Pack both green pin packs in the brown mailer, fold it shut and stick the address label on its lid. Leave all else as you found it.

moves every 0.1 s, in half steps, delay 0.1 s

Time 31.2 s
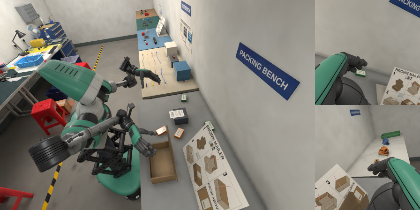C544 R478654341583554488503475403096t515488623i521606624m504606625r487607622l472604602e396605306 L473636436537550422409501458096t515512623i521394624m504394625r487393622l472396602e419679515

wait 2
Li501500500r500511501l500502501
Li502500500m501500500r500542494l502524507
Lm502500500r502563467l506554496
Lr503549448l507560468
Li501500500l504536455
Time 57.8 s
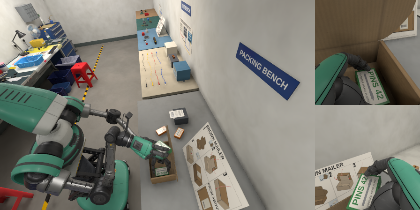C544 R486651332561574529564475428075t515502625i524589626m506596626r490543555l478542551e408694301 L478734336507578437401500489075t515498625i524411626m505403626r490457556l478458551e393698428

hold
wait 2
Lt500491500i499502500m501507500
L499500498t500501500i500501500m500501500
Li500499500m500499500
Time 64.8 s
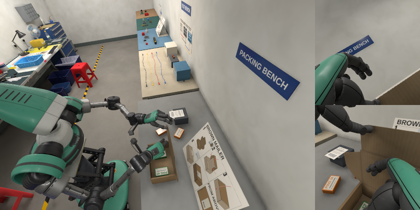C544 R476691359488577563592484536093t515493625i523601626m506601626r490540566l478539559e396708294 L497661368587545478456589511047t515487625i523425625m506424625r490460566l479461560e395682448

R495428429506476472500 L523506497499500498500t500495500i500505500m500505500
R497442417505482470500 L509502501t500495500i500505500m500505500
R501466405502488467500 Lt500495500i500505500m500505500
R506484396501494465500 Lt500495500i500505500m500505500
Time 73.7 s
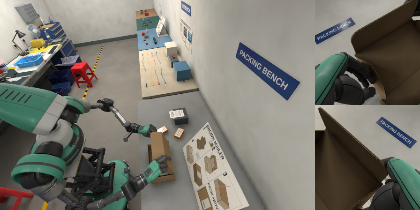C544 R488695329570562537543423547069t514505625i523589625m506589625r490540566l478539560e373722288 L474708380577557471446582520003t515462625i524444625m506444625r490460566l479461560e370700465

R468526495506500467500 L487522499
R477524496505500474500 L490520497
R484520498503502480500t504500500 L493516499i500498501
R488516498503502486500 L496512500
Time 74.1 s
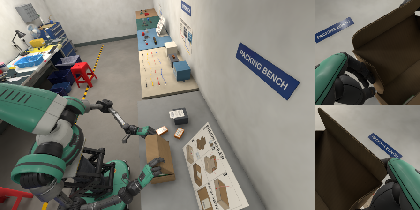C544 R482699329581544538526414544070t516505625i524590625m506589625r490540566l478539560e361726288 L471712379577557471447582520003t515462625i524444625m506444625r490460566l479461560e367702464

R495510498501500493500
Ri500498500
Rt503499499
Ri500497500
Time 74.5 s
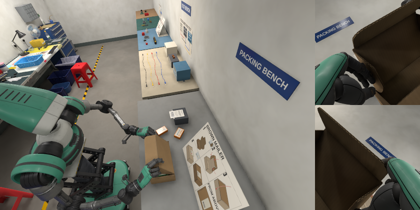C544 R481700328583540538522413544070t516505625i524591625m506589625r490540566l478539560e358727291 L470713379577557471447582520003t515462625i524444626m506444625r490460566l479461560e366703464

R500504500t502497500i501499501m500502500 L497498499t500502500i500496500m500498500
R498504494500500506500 L490490506501500502500t500508500i500490500m500493500
R494504490499498513500t501498500m500502500 L480480514t500513500i501482500m500487500
R491504484496496521500t501499500i500497500 L466466522503500503500t500516500i500477499m500484500e486464540
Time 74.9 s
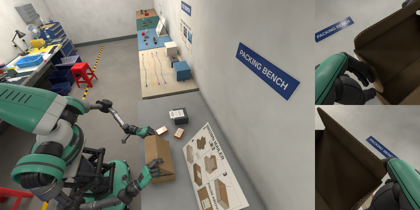C544 R480700327581543539525414544075t516502624i525593626m506591625r490540566l478539560e358726288 L468711381576558471446582520018t515469625i523436625m506436625r490460566l479461560e365702466

R490506480492492529500i499496500 L453460523504498505500t500518500i499473498m500483500e483458543
R494506479491488532500 L446458517502494506500t500518500i499476498m500483500e481462540
R499506481490486534500t499501500 L445466507500492506500t500516500i500490500m500485500
R505504485487482533500 L445466492502490506500i501500502
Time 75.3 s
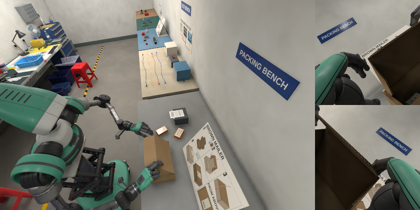C544 R479702324570559541537422550076t517501624i524593625m506591625r490540566l478539560e360723280 L459704385575560474443580520062t515489625i523407624m507417626r490460566l479461560e362695473

R509504490487480533500t498501500i499496500 L447468476503490507500
R510504494489482532500 L456470453502492506500i500503501
R511502496488484530500i500496501 L469476433501494504500
R511502496489484526500 L488484410e563534430
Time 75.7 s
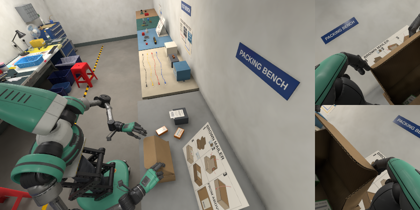C544 R479703323548576543547436561074t515502624i523591625m506591625r490540566l478539560e370715272 L449698378574564480439577517071t515496625i524410626m507410625r490460566l479461560e363695472

R511502496490486523500 L504492395e570534412
R510504498494490517500 L511500392e563532404
R508504499496494510500 L511508399e548530405
R504506500496496506500 L507516409500500500500e535524415
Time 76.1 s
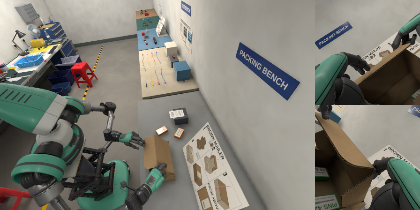C544 R481704322532585542550447569074t515502624i523591626m506591625r490540566l478539560e379709269 L450697358574564481438577517070t515496625i523411626m507410625r490460566l479461560e376703456

R507512501496496506500 L503528421e522522427
R512528502 L499552449e501522454
R514542503 L496576474e484524481
R512540504 L501580491m500501500
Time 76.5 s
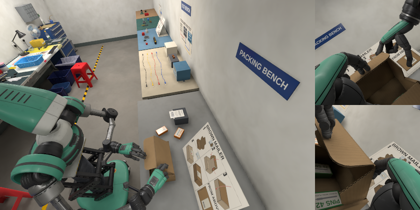C544 R483708322529587541550450571074t515502624i523591626m506591625r490540566l478539560e382707270 L450705344574564481438577517071t515496625i523411626m506409625r490460566l479461560e381707441

R505530502 L509568496
R498516501 L522550500m500502500
R493506499 L529536502
R490502497 L527524502
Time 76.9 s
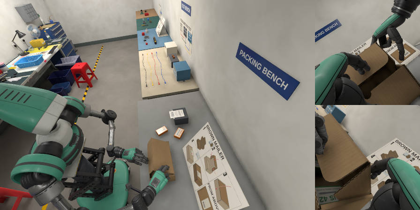C544 R483713322529587541550450571074t515502624i523590626m506591625r490540566l478539560e381709272 L453718343574564481438577517070t515496625i523411626m506411625r490460566l479461560e377711439

R486502497i501498499 L519520503
R478504498i501498499 L507524501
R469506497 L498530501e498502501
R459506495500500500500 L494520500e499502503
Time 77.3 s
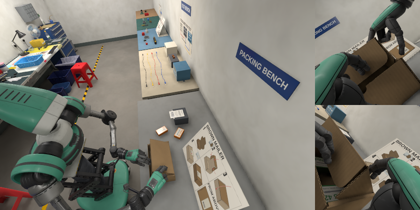C544 R480714322529587541550450570075t515502624i523592625m506591625r490540566l478539560e379710270 L455722343574564481438577517070t515496625i523411626m507412625r490460566l479461560e377711439

R457506494i501496501 L491504499
R462510496 L482490498m499498501
R469514497 L476484499m499496501
R480512499i501491501 L482486498m499494501
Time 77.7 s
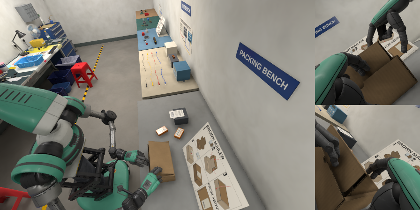C544 R472715321530586541551450570076t515502624i523595625m506591625r490540566l478539560e370712267 L451723343574564481438577517069t515496625i523411626m506413626r490460566l479461560e376712440

Ri501491501
Lm500500499
Ri501492501
R497502499 L496498500
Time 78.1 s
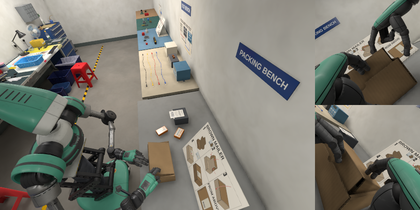C544 R471716321529586541550450570075t515502624i524592625m506591625r490540566l478539560e369713267 L451722343574564481438577517071t515496625i523411626m506410625r490460566l479461560e375712440

R488506498500500500500 L483490500
R480510497498502501500 L467478504
R475516497 L463460526
R478522498 L469448551e489480554
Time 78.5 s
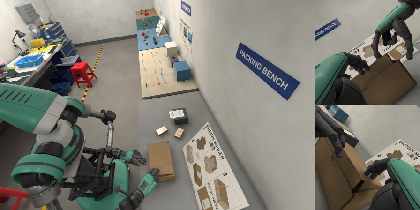C544 R469717320530587540551450570074t515502624i524590626m506591625r490540566l478539560e367713266 L446719344574564481438577517070t515496625i523411626m506411625r490460566l479461560e374713440

R480526499500500500500 L476446565e489472565
R485524500i500496500 L482450563e488472561
R488522498i500497500 L488460550
R493518499i499498500 L493468535
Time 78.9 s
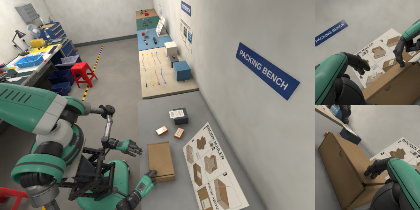C544 R465722320530587540551450570073t515502624i524589626m506591625r490540566l478539560e362714266 L442709356574564481438577517070t515496625i523411626m506411625r490460566l479461560e372708452

R496516500i499498500 L496480523
R498512501i500499500 L499490513
hold
hold
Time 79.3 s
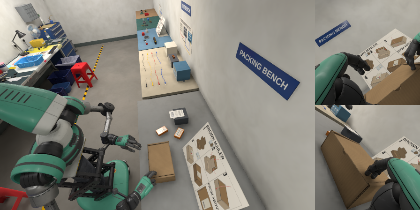C544 R464724320530586540551450570074t515502624i523590625m506592625r490540566l478539560e360715266 L441705361574564481438577517070t515496625i523411626m506411625r490460566l479461560e370706457

Ri500499500 L500500500
Rm500498501
hold
hold
Rm501497501
Ri500500501
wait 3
R501496502t500504500i500501499m500496500 L513502521i500502500m501503501
R501484502t500507500i500499499m500495499 L525502542499498503500t500494500i500507500m501508501
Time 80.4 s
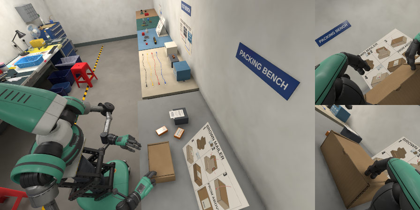C544 R464724320530586541551449569074t515502624i523591626m506592626r490540566l478539560e360715267 L441705361574564481438577517070t515496625i523411626m506411625r490460566l479461560e370706458

R501468502i500498499 L538504569499494503500t500490500i500511500m500511500e485470545
R500454500t500506500i500495500m500495500 L547504585501492502500t500490500i500509500m500505500e481462550
R500448500t500505500i500494500m500495500 L552504593501492502500t500498500m500504500e476460553
R503448501t500505500i500494500m500495500 L555504594501492502500t500498500e474462549
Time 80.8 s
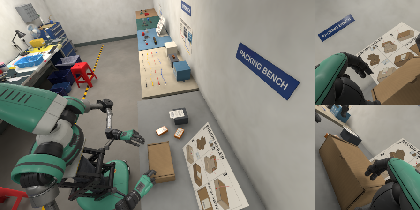C544 R464719320530587540551450570063t515509624i523588625m506587625r490540566l478539560e362714265 L448706373574565483436576515052t515487625i523421626m506420626r490460566l479461560e367700466

R514458503503498501500t500504500i500495500m500495500 L553506595501494502500t500498500e476464542
R527468504508494503500t500504500i500495500m500495500 L555504594501492502500t500497500e478464537
R544478508514490503500t500504500i500495500m500495500 L555502594501492502500t500496499i500503499m500503499e480466532
R556484512516488502500t500504500i500495500m500495500 L555502594501494502500t500499500i501500500m500501500e482468526
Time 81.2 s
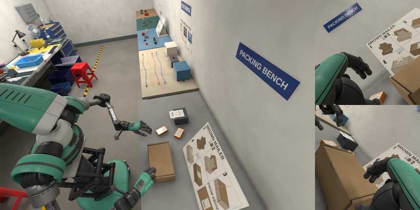C544 R467710321528586542551449570051t515515624i523581625m506580625r490540566l478539560e367711265 L459708392574567487435575512048t515485625i523422626m507422626r490460566l479461560e362693475

R563490513516488498500t500503500i500495500m500495500 L553504595499494503500e485472523
R563488512516488496500t500503500i500495500m500496500 L555502594499494503500i500499500m500499500
R561490508514486492500t500503500i500495500m500496500 L555500594500494504500
R559488502511488489500t500503500i500495500m500496500 L555500594
